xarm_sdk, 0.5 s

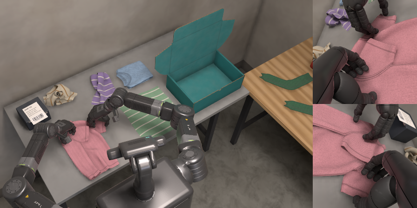R 569 -115 20, 0 0 -100, 50 87 0, 44, tips 15 17 125, 21 77 125, 4 76 125, -12 77 122, -27 79 109. L 587 44 23, 0 -1 -100, -49 87 -1, 44, tips 15 -17 125, 20 -76 126, 4 -76 126, -13 -77 122, -27 -79 109. Base. Camera -396 280 1560, 48 -36 -80, -57 -82 3
right.set_servo_cartesian([569.2, -115.5, 20.4, -179.9, 0.3, 150.0])
right.set_gripper_position(391)
right.move_thumb(15.2, 17.3, 124.5)
right.move_index(20.6, 76.6, 125.1)
right.move_middle(3.7, 76.5, 125.3)
right.move_ring(-12.4, 76.8, 121.6)
right.move_little(-27.2, 78.8, 108.9)
left.set_servo_cartesian([586.6, 44.2, 23.1, -179.6, 0.1, -150.5])
left.set_gripper_position(388)
left.move_thumb(14.9, -17.0, 124.6)
left.move_index(20.5, -75.7, 125.6)
left.move_middle(4.2, -76.0, 125.7)
left.move_ring(-12.7, -76.6, 121.8)
left.move_little(-27.4, -78.8, 109.1)
base.move(0.0, 0.0, 0.0)

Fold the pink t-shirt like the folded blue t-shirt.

right.set_servo_cartesian([569.0, -114.8, 11.5, -179.9, 0.3, 150.0])
right.set_gripper_position(388)
right.move_thumb(15.3, 17.0, 124.7)
right.move_index(21.4, 75.9, 125.9)
right.move_middle(4.6, 76.4, 125.9)
right.move_ring(-12.3, 76.3, 121.6)
right.move_little(-27.2, 78.1, 109.7)
left.set_servo_cartesian([586.4, 43.8, 17.2, -179.6, 0.2, -150.5])
left.set_gripper_position(386)
left.move_thumb(14.9, -17.2, 124.6)
left.move_index(21.5, -76.7, 125.6)
left.move_middle(4.2, -76.0, 124.7)
left.move_ring(-12.2, -76.8, 122.1)
left.move_little(-27.3, -78.9, 109.6)
base.move(0.0, -0.1, 0.0)
